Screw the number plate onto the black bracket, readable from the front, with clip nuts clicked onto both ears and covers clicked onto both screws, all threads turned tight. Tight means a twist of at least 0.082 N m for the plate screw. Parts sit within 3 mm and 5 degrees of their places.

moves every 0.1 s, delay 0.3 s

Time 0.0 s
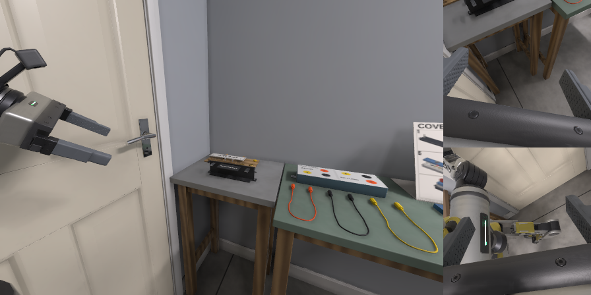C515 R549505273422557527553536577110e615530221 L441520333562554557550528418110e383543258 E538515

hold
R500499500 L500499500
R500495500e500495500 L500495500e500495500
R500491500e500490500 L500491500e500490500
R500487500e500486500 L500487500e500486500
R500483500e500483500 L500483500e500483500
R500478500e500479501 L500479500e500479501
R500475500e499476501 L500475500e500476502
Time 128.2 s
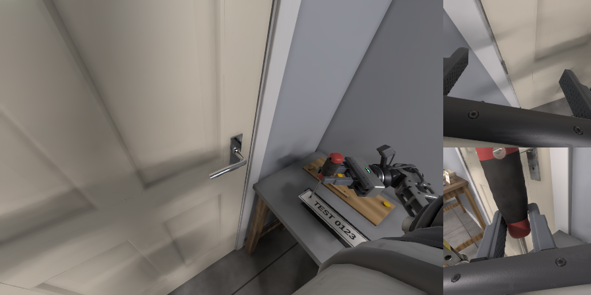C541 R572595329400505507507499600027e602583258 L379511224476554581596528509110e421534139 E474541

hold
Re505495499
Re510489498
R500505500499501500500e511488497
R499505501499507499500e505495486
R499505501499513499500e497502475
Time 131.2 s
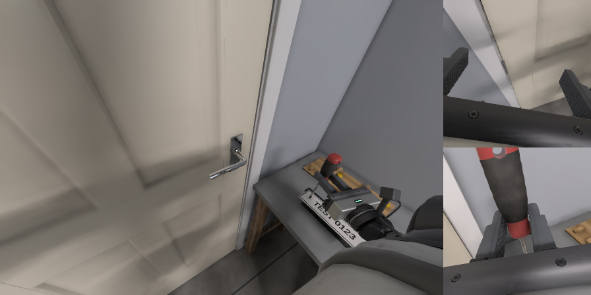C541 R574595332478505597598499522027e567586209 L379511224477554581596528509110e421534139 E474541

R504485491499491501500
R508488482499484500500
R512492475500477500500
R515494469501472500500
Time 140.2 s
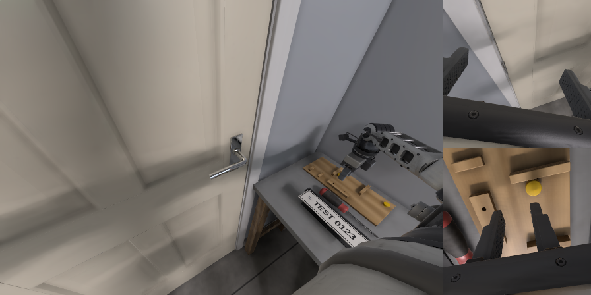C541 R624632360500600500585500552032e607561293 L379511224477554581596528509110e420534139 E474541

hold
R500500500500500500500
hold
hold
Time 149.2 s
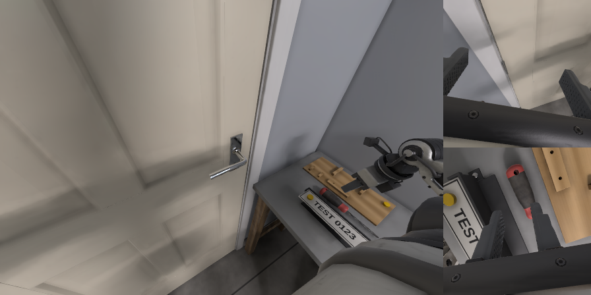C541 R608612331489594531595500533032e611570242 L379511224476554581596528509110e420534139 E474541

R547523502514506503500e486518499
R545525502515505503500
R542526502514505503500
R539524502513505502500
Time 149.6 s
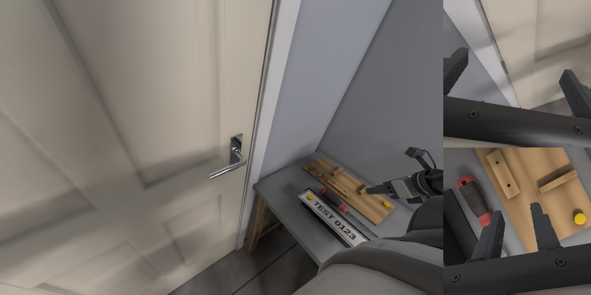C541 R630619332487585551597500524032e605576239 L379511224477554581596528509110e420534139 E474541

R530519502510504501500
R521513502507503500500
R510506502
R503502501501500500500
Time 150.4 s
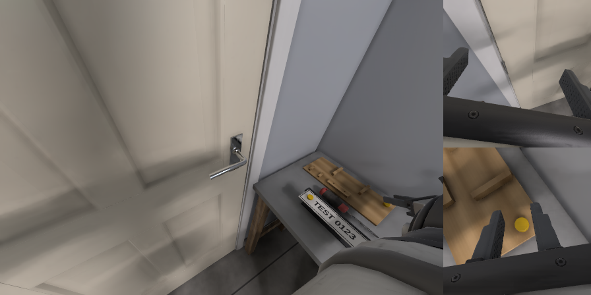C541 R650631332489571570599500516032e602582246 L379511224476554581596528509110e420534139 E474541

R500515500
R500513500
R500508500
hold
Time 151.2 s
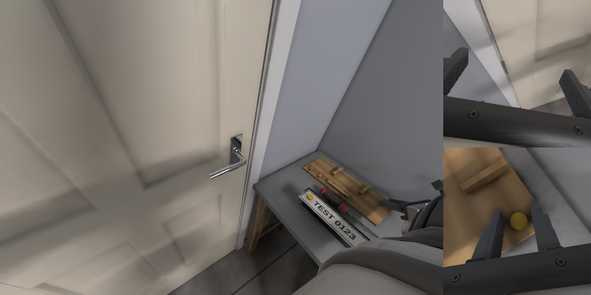C541 R650637332489571570599500516032e602583249 L379511224476554581596528509110e420534139 E474541

hold
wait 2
R500491500
R498483498
R487479489500496500500e497499481
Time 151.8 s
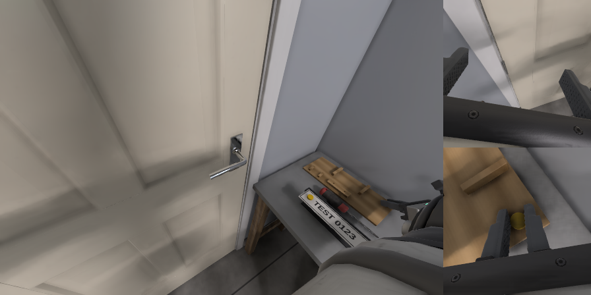C541 R650637332489571570599500516018e602583249 L379511224476554581596528509110e420534139 E474541

R475478480500491500500e493500473
R468477475500488500500e491498468
R464476472500487501500e491496467
R463477470500487501500
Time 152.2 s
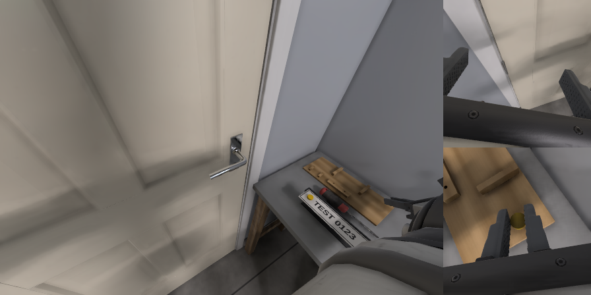C541 R644628328485571569598499522018e600583241 L379511224476554581596528509110e420534139 E474541

R462481470500486501500
R460487469500486501500
R459493468500486501500
R459499467500487500500
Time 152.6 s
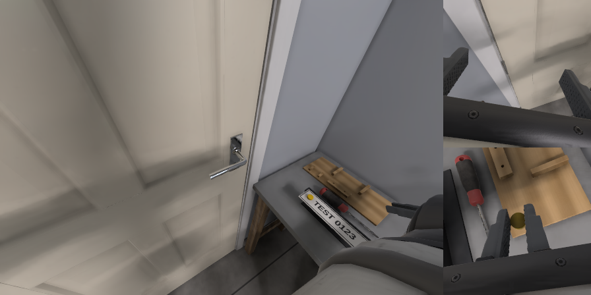C541 R629619315472571564591500540018e596580226 L379511224476554581596528509110e420534139 E474541

R460505467500487500500e476499476
R462508469500487501500e476500480
R466509472500488501500
R474508478500491501500
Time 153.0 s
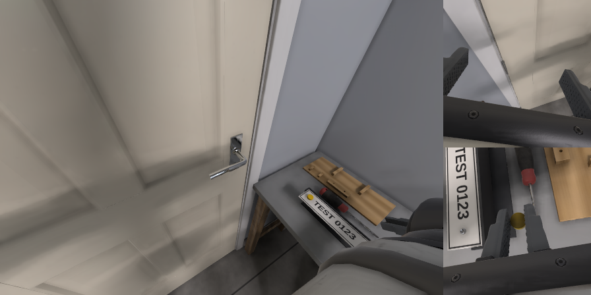C541 R611618301460571558582499557018e587579214 L379511224476554581596528509110e420534139 E474541

R482505485500494501500e486503493
R490502492500497500500e490505498
R497501498
hold
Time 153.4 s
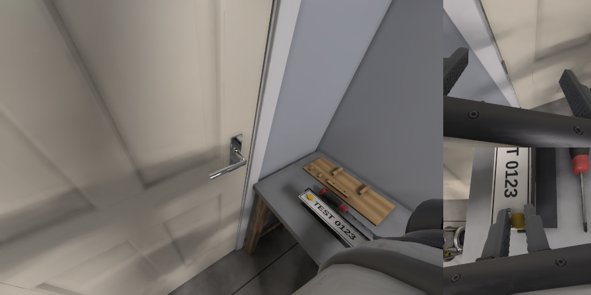C541 R599621291452571552573500568018e579579208 L379511224476554581596528509110e421534139 E474541

hold
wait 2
R496501505
R493502509
R492503509
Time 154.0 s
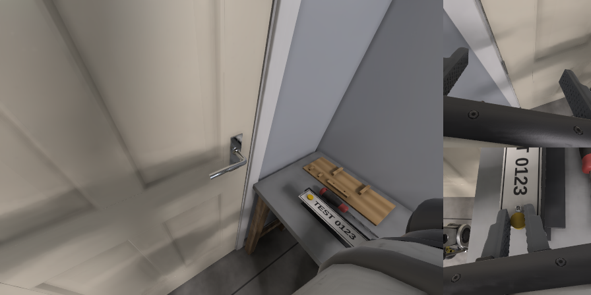C541 R598621290452571551573500569018e578579208 L379511224476554581596528509110e420534139 E474541

R494504507
R497505504
R499506501
hold
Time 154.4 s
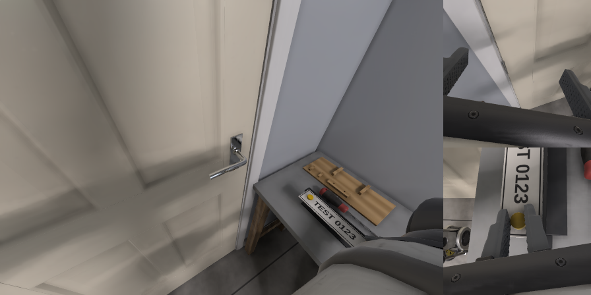C541 R596622293452571551573500569018e578581209 L379511224476554581596528509110e420534139 E474541

hold
hold
R500501500499500500510
R500501500499500500507
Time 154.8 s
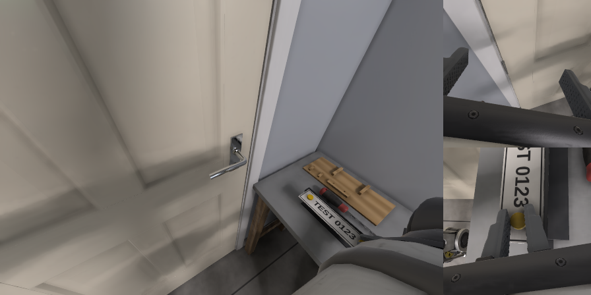C541 R595623294452571552573500569018e577581209 L379511224477554581596528509110e421534139 E474541

hold
R500499500
R500499500497500497500
R501499499493500493500
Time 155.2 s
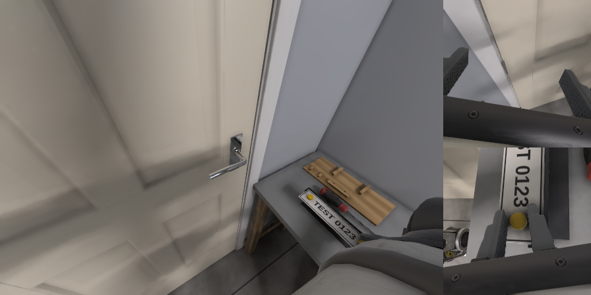C541 R595624294452571551573500569025e578581209 L379511224476554581596528509110e420534139 E474541

R501499498488499488500e508496501
R502498498483499485500e508502507
R502497498480500482500
R503497498478500479500
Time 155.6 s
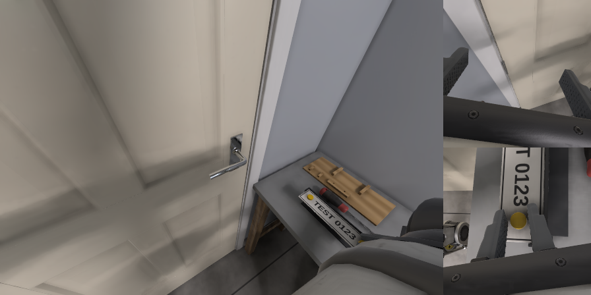C541 R595623294459580543572500569025e580580209 L379511224476554581596528509110e420534139 E474541

R502497498479500480500e528494517
R501498499482500483500
R501498499486500487500
R501499499490500491483e520492514
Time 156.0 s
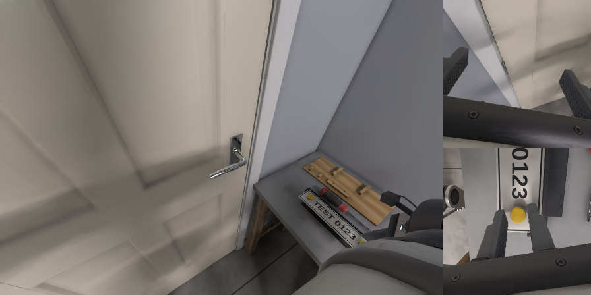C541 R596622293485598515572500569025e589578215 L379511224476554581596528509110e420534139 E474541

R501500500495500495500
hold
hold
R500501500
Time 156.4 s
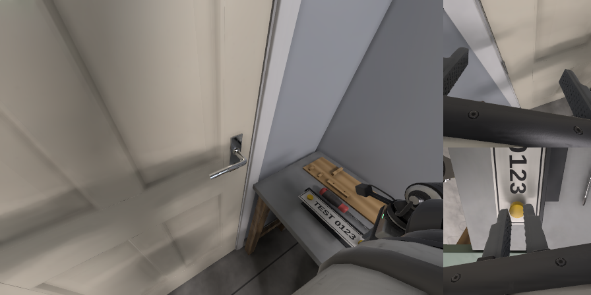C541 R597622293500600500572500569006e597576221 L379511224476554581596528509110e420534139 E474541

R500506500
R499512500
R499515500
R500518499
R500519499
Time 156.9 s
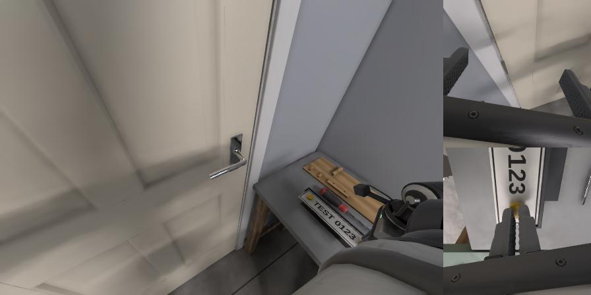C541 R597623293500600500572500569006e597576221 L379511224476554581596528509110e421534139 E474541

hold
hold
hold
R499510499
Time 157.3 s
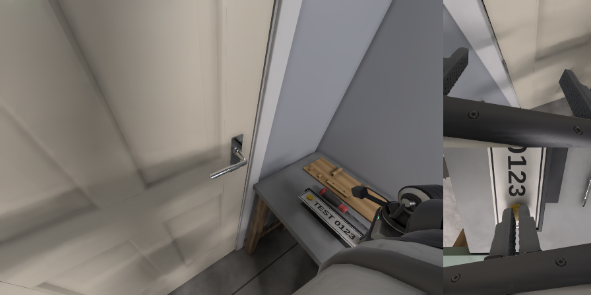C541 R598624293502600501572498569006e597576222 L379512224477554581596528509110e422534139 E474541

R500501499499501502540
R501492498503502505540
R502484497507504507540
R503483497511505509521
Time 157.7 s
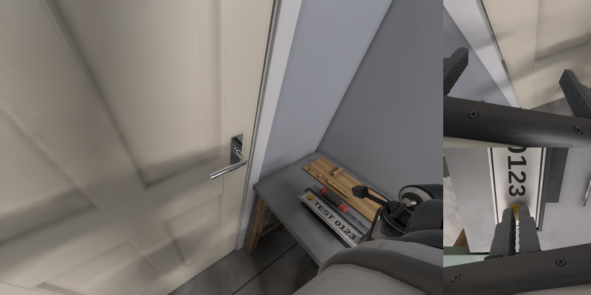C541 R597623293500600500572500569007e597576221 L379511224476554581596528509110e420534138 E474541

R504486498513506510500
R504487497513507511500
R504487497514507511500e476506486
R505487497514507510500e470516492
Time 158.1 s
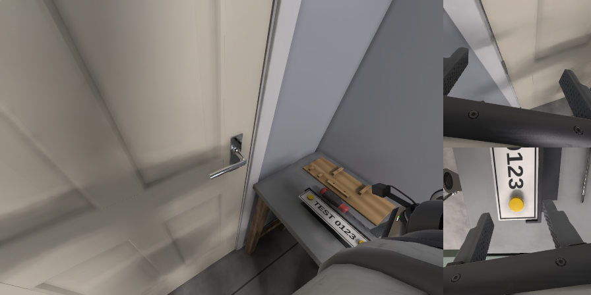C541 R598617292488598515577500563060e591575214 L379511224476554581596528509110e420534139 E474541

R505487497514506510500e471517497
R505488497514506509500e476511496
R506488497515506509500
R506487497515506508500
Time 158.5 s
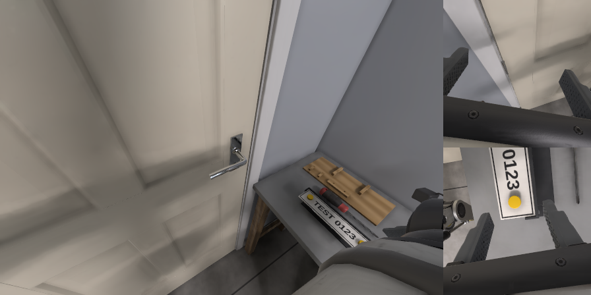C541 R600611290475590537583500555060e579580209 L379511224476554581596528509110e420534139 E474541

R505487498513506507500
R504491499510505506500
R503494499507503504500
R502497499504502502500
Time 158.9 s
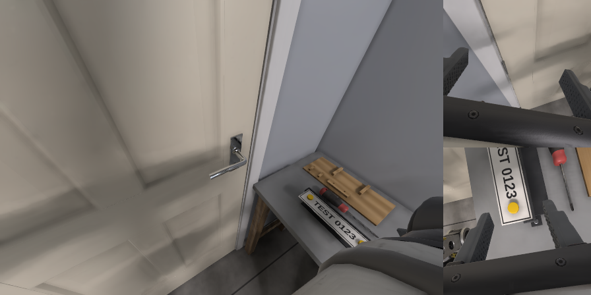C541 R603605289469576557588500547060e571582207 L379511224476554581596528509110e420534139 E474541

hold
hold
hold
hold
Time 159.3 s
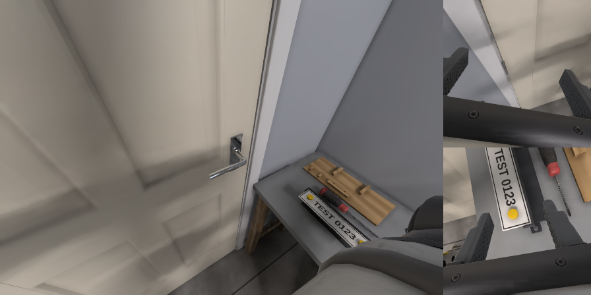C541 R604603289469570564590500544060e569583207 L379511224476554581596528509110e420534139 E474541

hold
hold
hold
hold
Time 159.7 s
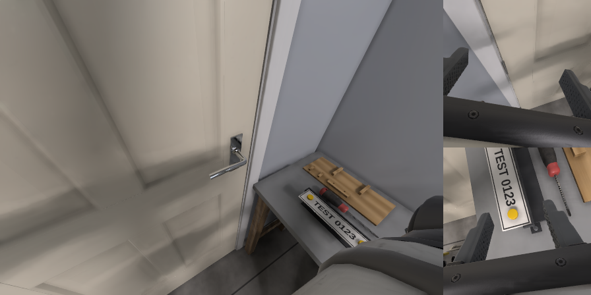C541 R604604289468570564590500544060e569583207 L379511224476554581596528509110e420534139 E474541

hold
hold
hold
hold
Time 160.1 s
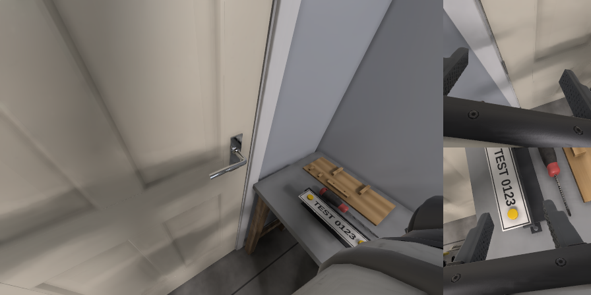C541 R603604289468570564590500544060e569583207 L379511224476554581596528509110e420534139 E474541

done
